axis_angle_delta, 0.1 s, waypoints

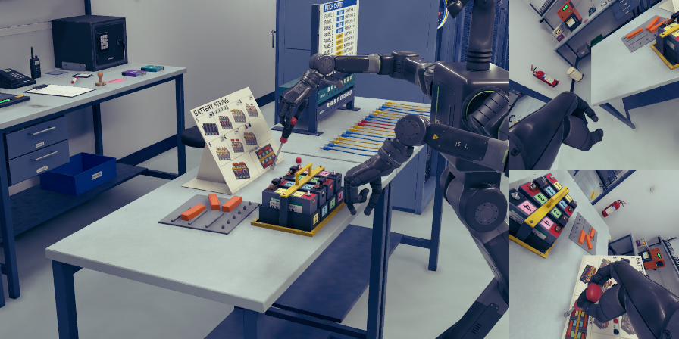R 448 -439 199, 22 -22 -95, 70 71 0, 27, tips 15 25 125, 24 67 126, 6 66 126, -10 42 59, -22 40 54. L 365 370 202, 0 0 -100, -99 17 0, 6, tips 16 -32 124, 16 -62 126, 6 -43 74, -10 -40 66, -22 -39 59. Base. Camera 680 1857 792, -5 -95 -31, -100 5 0

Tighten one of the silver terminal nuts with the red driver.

right position: 1.5 -1.4 0.8; rotation: 0.79 0.62 -0.01 9.6; gripper: 1.2; thumb: 0.0 0.8 -0.1; index: -0.1 -0.3 -0.1; middle: 0.0 -0.3 -0.2; ring: 0.0 0.0 0.0; little: 0.0 0.0 0.0
left position: 0.0 0.0 0.0; rotation: -0.77 0.63 -0.02 0.1; gripper: 0.5; thumb: 0.0 0.0 0.0; index: 0.0 0.0 0.0; middle: 0.0 0.0 0.0; little: 0.0 0.0 -0.1
base: 0.0 0.0 0.1
